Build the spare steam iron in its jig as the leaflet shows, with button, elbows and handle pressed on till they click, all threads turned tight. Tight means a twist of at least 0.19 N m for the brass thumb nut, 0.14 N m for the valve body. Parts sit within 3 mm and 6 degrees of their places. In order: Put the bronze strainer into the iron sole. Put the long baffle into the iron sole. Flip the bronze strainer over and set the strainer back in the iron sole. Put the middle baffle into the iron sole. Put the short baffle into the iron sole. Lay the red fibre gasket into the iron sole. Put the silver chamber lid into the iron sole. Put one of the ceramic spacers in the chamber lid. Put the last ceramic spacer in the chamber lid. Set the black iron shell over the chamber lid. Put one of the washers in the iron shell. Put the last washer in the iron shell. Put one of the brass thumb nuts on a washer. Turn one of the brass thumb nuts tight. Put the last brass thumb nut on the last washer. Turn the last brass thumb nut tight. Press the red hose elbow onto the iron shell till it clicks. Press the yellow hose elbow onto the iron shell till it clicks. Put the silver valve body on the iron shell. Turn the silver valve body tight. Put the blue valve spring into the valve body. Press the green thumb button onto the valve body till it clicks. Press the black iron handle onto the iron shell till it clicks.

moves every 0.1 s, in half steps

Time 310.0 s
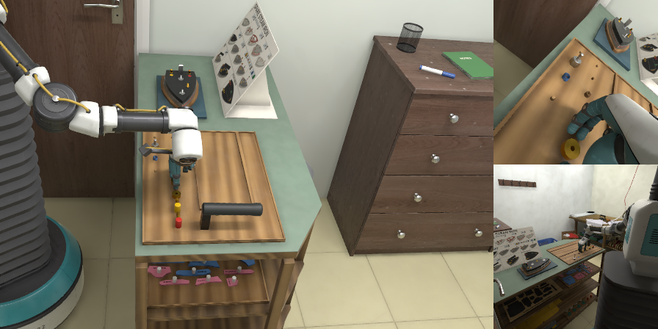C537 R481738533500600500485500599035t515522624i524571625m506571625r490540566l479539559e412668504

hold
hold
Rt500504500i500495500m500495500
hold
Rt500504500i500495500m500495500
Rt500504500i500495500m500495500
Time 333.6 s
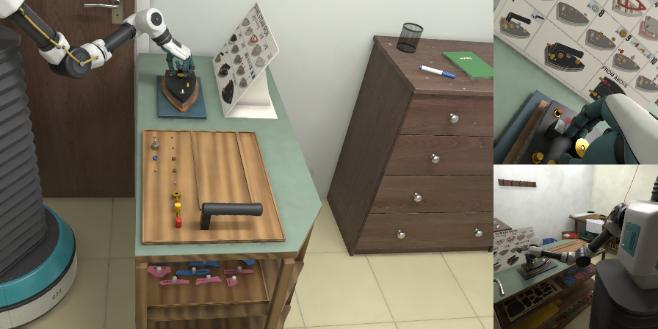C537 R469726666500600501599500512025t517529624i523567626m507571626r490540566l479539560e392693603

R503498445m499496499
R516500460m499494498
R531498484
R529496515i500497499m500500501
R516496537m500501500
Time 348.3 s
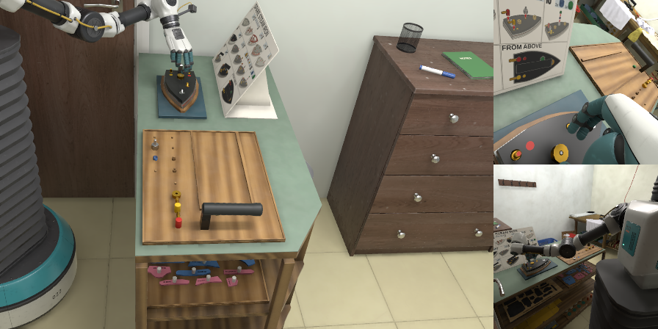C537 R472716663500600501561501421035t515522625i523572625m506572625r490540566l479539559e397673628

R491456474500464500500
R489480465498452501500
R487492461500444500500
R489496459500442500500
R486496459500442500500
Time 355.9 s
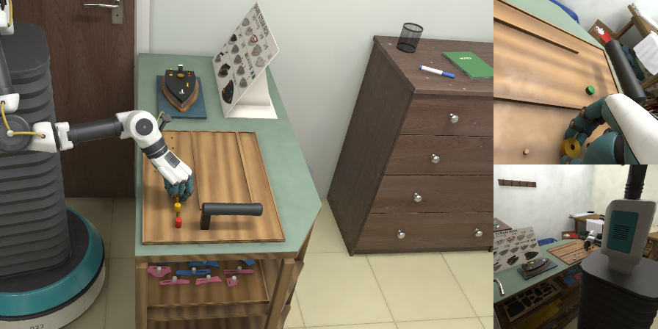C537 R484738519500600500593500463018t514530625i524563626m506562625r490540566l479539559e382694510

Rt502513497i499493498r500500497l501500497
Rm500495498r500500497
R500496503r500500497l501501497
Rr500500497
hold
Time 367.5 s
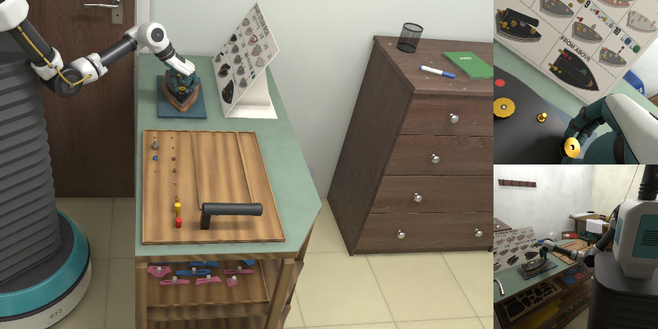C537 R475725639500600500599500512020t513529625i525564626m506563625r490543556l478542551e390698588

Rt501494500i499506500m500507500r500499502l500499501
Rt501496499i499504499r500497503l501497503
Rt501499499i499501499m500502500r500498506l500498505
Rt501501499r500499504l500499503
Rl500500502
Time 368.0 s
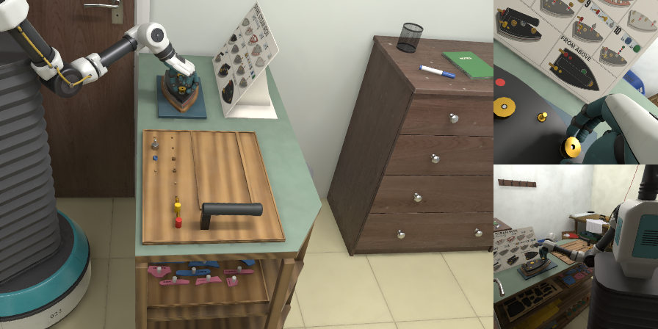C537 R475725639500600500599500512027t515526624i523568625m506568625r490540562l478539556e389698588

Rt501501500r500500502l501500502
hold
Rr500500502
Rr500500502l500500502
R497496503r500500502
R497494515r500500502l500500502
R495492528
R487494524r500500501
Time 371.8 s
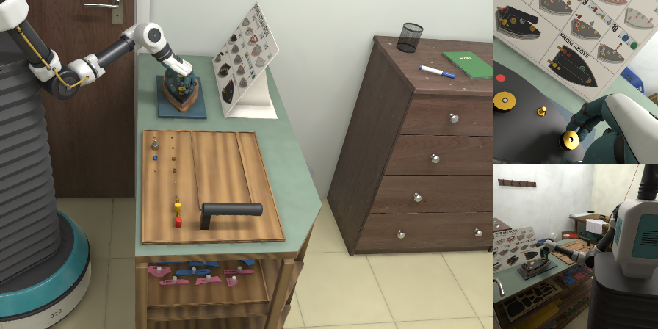C537 R473725636500600500599500511029t515526624i525573626m506568625r490540566l478539560e388699585

R530498492i498494499m500498500
R525496523i499497499m500501500
R511496541
R498496549i500501500m500501500
R489496552
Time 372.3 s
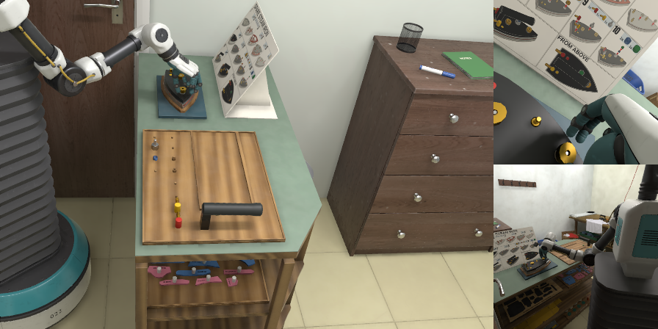C537 R478725638499600499599501511029t511523624i523566625m506567625r490540566l478539560e392696590

R476496534t506506499
R464498504
R468498475t501501500
R483496459
R497496447t499499500
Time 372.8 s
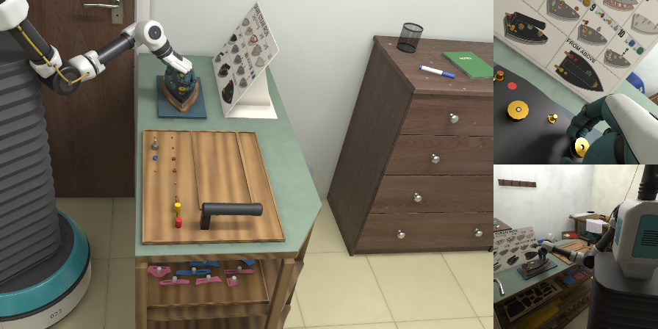C537 R473725641500600500599500511029t516526624i523568625m507573627r490540566l478539560e387698590

R504498446t499500500m499493498
R518500466i500496499m500493498
R530498492i499493499m500498500
R527496522m500501500
R513496539i500500501
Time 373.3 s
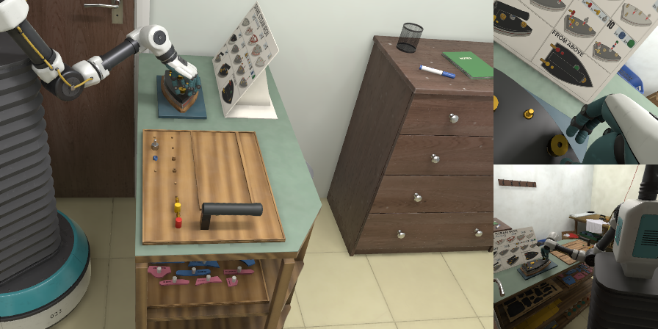C537 R478725635500600500599500511025t515526624i524566625m506566625r490540566l478539560e392698586

R500498531i500501500m500501500
R497496515t504502500
Rt507504500
Rt508506500
hold
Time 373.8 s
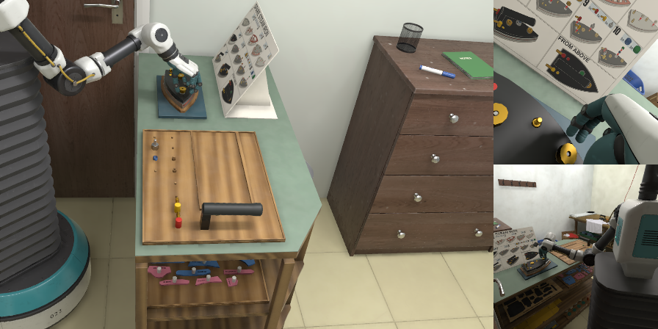C537 R478725639500600500599501511031t512522625i524567625m506567625r490540566l478539560e392697589

Rt507508499
Rt507509499
R497496518t507510498
R494496536t506511498
R482496534t505512498
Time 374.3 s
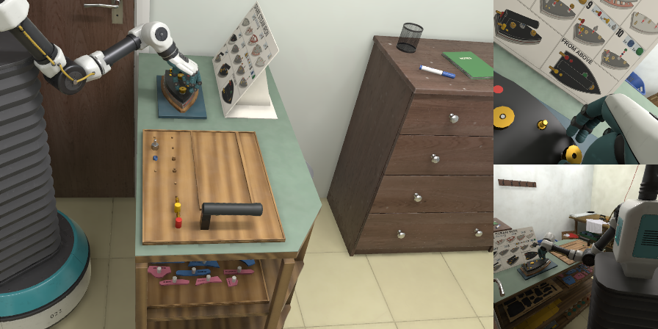C537 R477725642499600500599501511027t518525624i524567625m506567625r490540566l478539560e392696591

R466496513t501508499
R464498483t497497501
R479496463t496494501
R494498450t496494501
R502500443m499495499
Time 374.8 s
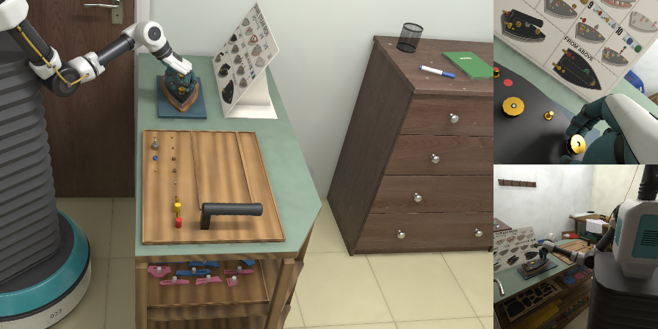C537 R473725639500600500599500511029t516528624i524569625m507573626r490540566l478539560e387699588

R513498460m499493498
R530498482i499494499m500497499
R529496515i499495499m500499500
R517496538i500499500m500501501
R500498550
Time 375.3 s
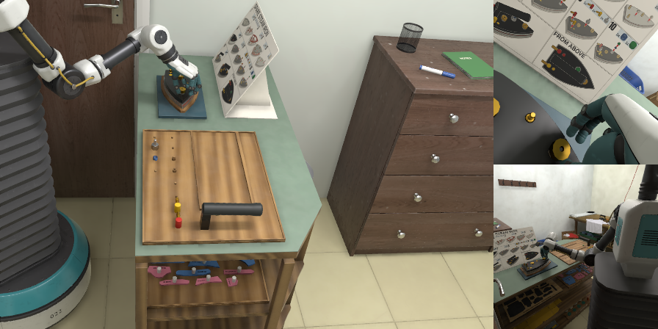C537 R478726637499600500599501511027t513525625i523567625m506567625r490540566l478539560e392697587

R493496553
R478496539t506505500
R465496514t506507499
R464498483t501502499
R480496462
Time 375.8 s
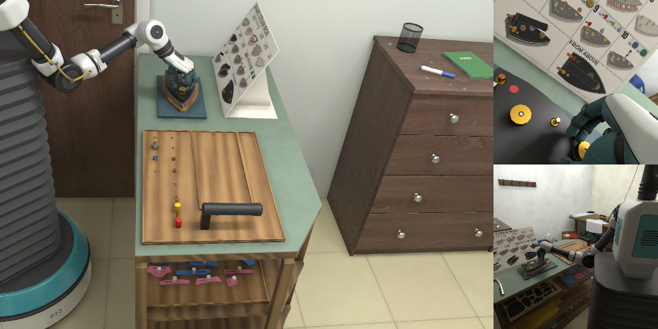C537 R473725643500600500599500511026t516527624i524567625m506569626r490540566l478539560e388697592

R496496449t499499500m500498499
R502498443m499494498
R513498460m499493498
R528500484m500497499
R529498515i499495499m501500500
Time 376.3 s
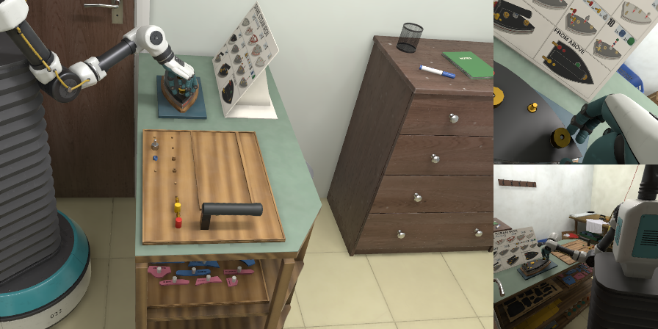C537 R475726634500600500599500511027t515526624i524569626m506566625r490540566l478539560e390699584

R516496537i500499500m500501500
R500496550
R493496553
R481496540t505505500
R465496514t505507500
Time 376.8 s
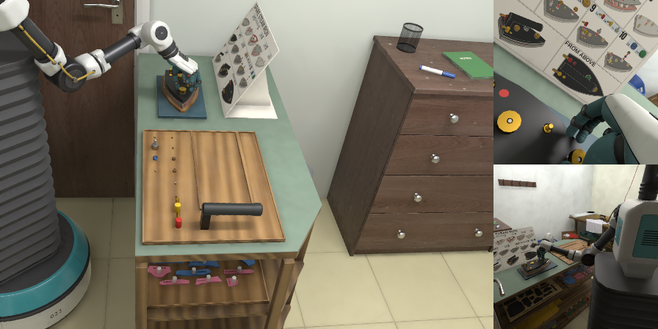C537 R477726644500600500599500511028t515525624i524567625m506567625r490540566l478539560e391695593

R464498483t501502500
R479496463
R494498450t499499500
R502500443
R513498460m500493499
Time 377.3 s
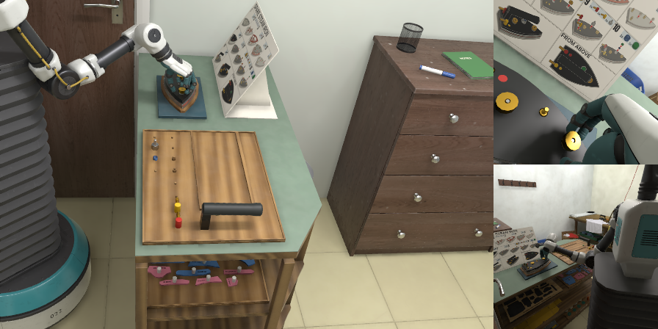C537 R473725638500600500599500511030t516527624i525571626m506571626r490540566l478539560e388699586

R530498482i498494499
R529496515i498495499m500499500
R516496537i500499500m500501500
R500498550
R493496553
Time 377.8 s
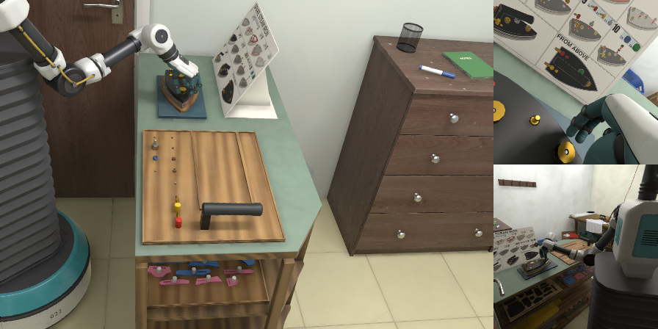C537 R478726639499600499599501511030t510522625i524567625m506567625r490540566l478539560e392697589

R481496540t506505500
R465496514t505507499
R464498483t501502500
R479496463
R494496450t499499500
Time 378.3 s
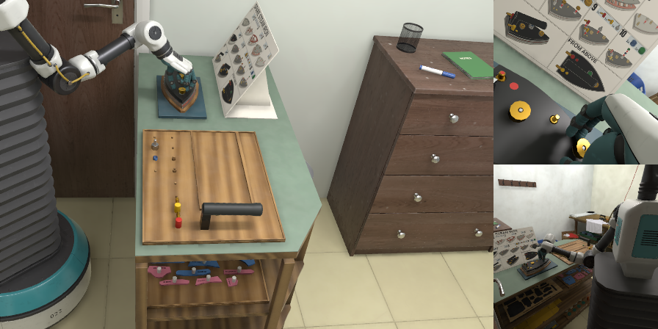C537 R472726642500600500599500511028t516527625i524567625m507572627r490540566l478539560e387698590

R502500443m499495499
R515500459m499492498
R530498482i498494499
R529496515i498495499m500499500
R516496537m500501500
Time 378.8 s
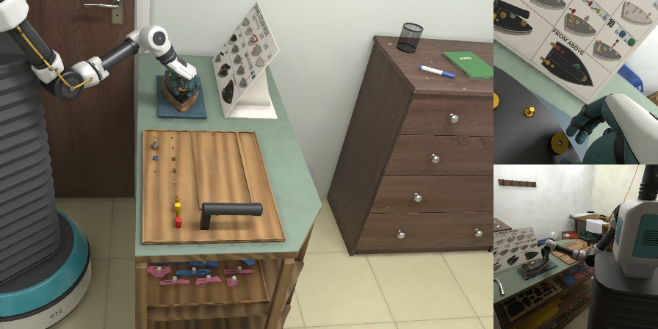C537 R478726635500600500599500511025t515526624i523567625m506566625r490540566l478539560e392698585

R500498534i500501500
R497496521i501501500m500501500
Rt505503500
Rt506505500
Rt507506499
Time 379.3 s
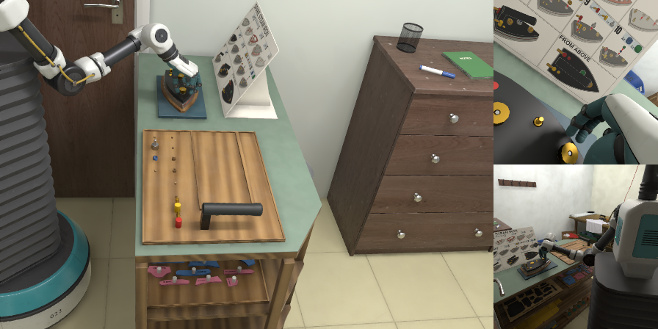C537 R478726639499600500599501511030t512522625i524567625m506567625r490540566l478539560e392697589

Rt507507499
Rt506508499
R499496511t506509499
R498496528t505510499
R489496536t504511498
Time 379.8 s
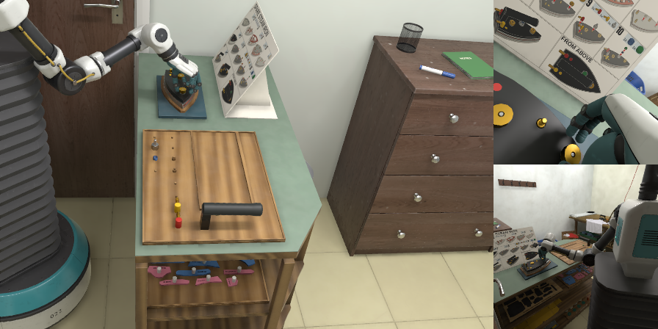C537 R477726641499600500599501511029t517523625i524567625m506567625r490540566l478539560e392696590

R473496521
R464498494t498501500
R472496471t497495501
R488496455t497495501
R499498446
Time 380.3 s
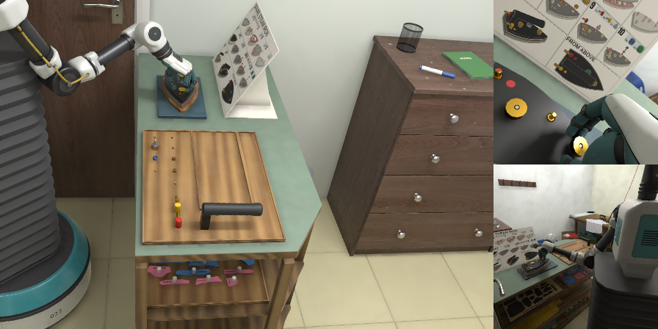C537 R473726640500600500599500511027t516528624i524567625m507573627r490540566l478539560e387698589

R507498452t499498500m499493498
R523498475t499499500
R531498502i498493499m500499500
R525496529i499498499m500501500
R506498544i500499500
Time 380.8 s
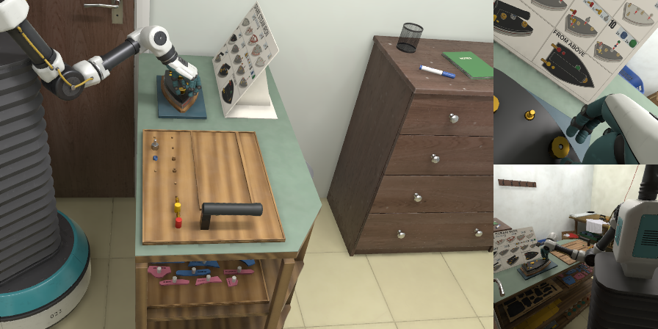C537 R478726636500600500599500511026t514526624i523566625m506567625r490540566l478539560e392698586

R494496552i500501500m500501500
R483496548t506503500
R471494528t507507500
R465498496
R474498470t500501500
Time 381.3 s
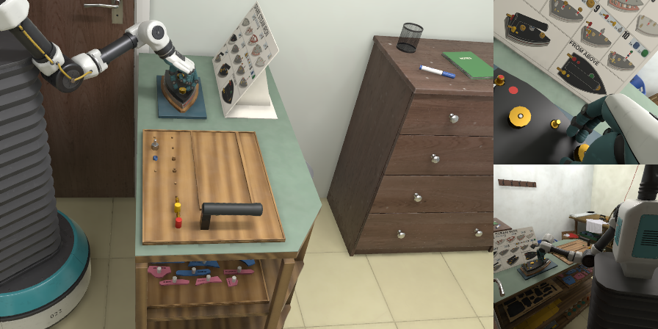C537 R474726644500600500599500511025t516527624i523567625m506568625r490540566l478539560e388697592

R489496454t499499500
R499498443
R507498452m499493499
R522500473m500495499
R531498502i499494499m500499500
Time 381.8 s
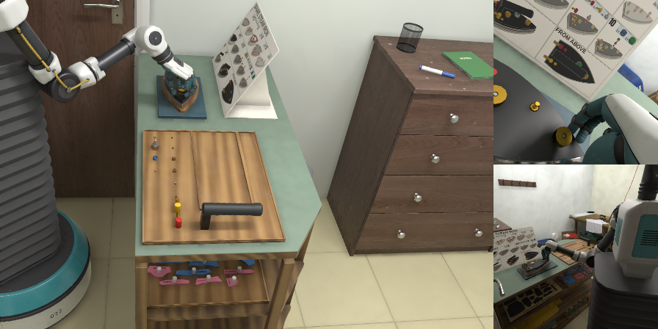C537 R475726634500600500599500511026t515526624i524569625m506566625r490540566l478539560e389700584

R523496530
R508496546i500499500m500501500
R494496552
R485496547t505503500i500501500
R471496525t507507499
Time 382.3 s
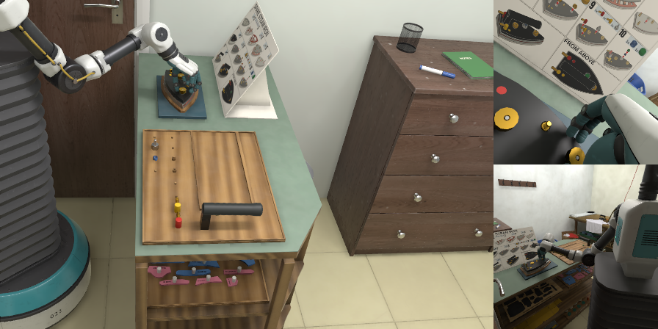C537 R477726643500600500599500511029t513523625i523567625m506567625r490540566l478539560e391696592

R465498496t503504499
R471496469t500501500
R488496455t499499500
R500498445
R508498451m499493498
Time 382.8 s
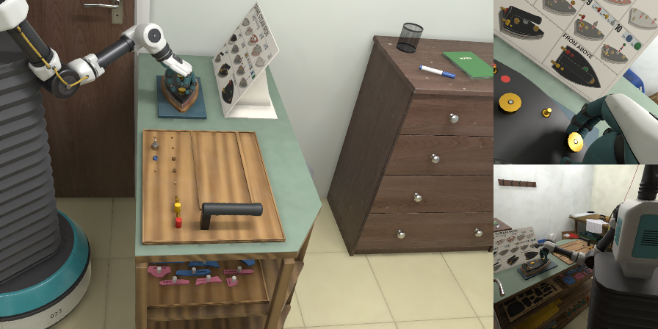C537 R473726637500600500599500511030t515526624i524571626m506571626r490540566l478539560e387699587

R523500472i499495500m500495499
R531498502m500499500
R523496530m500501500
R505496546
R493496553m500501500
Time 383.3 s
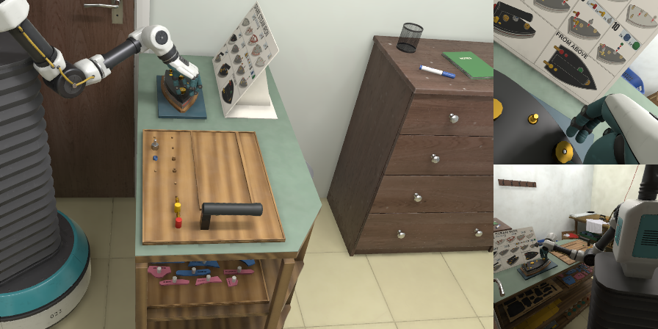C537 R478726638499600499599501511028t510524624i523567626m506567625r490540566l478539560e392697588

R485496547i500501500
R472496526t508507500
R465498496t503503500
R472496471t500501500
R488496455
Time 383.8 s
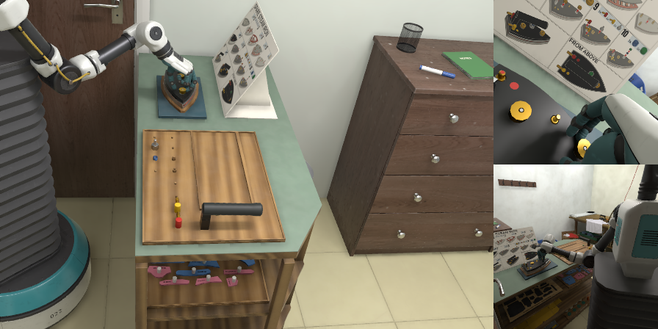C537 R473726642500600500599500511027t516527624i523568626m507570626r490540566l478539560e387698591

R499498446m500497499
R508500451m499493499
R525500471i499496499m500494499
R527496501i499494499m500499500
R508496528
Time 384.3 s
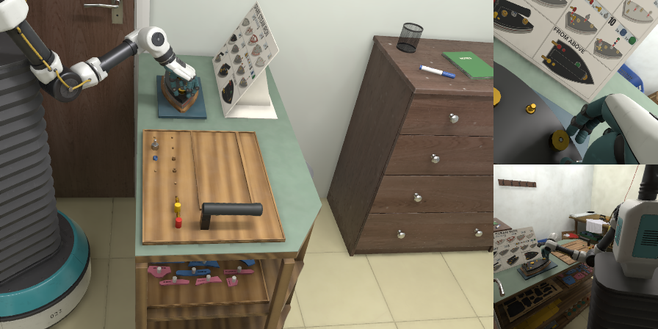C537 R477726634500600500599500511025t515527624i524567625m506566625r490540566l478539560e391699584

R486496536i500499500
R484498524i500501500
Ri500501500
hold
hold
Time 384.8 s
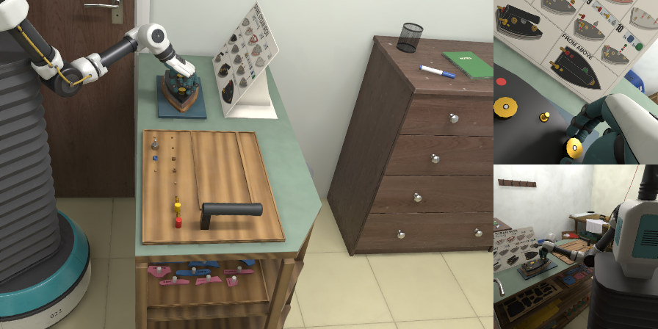C537 R475727639500600500599500511026t515527624i524567625m506567625r490540566l478539560e390698588

hold
Rt500496500i500504500m500504500
Rt500495500m500505500
hold
hold
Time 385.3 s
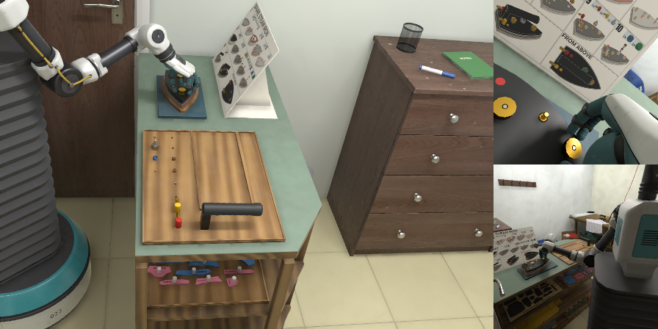C537 R475727639500600500599500511035t515522624i524571625m506572625r490540566l478539560e390698588

R497496500500498500500i500501500
R497496500500474500500
R497498500500444500500
R497498497502422499500
R497498497502416499500
